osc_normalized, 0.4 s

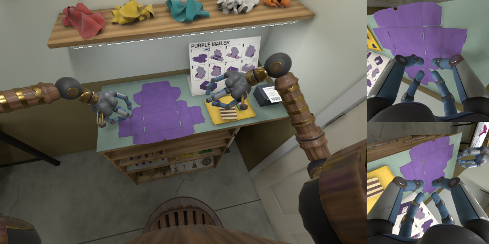R 581 -203 1073, 20 65 -73, 73 40 56, 35, tips 0 -27 179, 27 0 179, 0 27 179, -28 0 179. L 629 221 966, 19 -46 -87, -69 57 -45, 35, tips 0 27 179, 28 1 178, 0 -28 179, -27 0 178. Base. Head -7 57. Camera 105 -9 1643, 53 -7 -84, -13 -99 0

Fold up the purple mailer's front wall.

[-0.216, 0.262, -0.585, -0.349, 0.261, 0.347, 0.64, 0.000, 0.000, 0.000, 0.000, 0.000, 0.000, 0.000, 0.000, 0.000, 0.000, 0.000, 0.000, 0.001, 0.002, -0.001, 0.000, 0.000, 0.000, 0.64, 0.000, 0.000, 0.000, 0.000, 0.000, 0.000, 0.000, 0.000, 0.000, 0.000, 0.000, 0.000, 0.000, 0.000, 0.000, 0.000, 0.000]
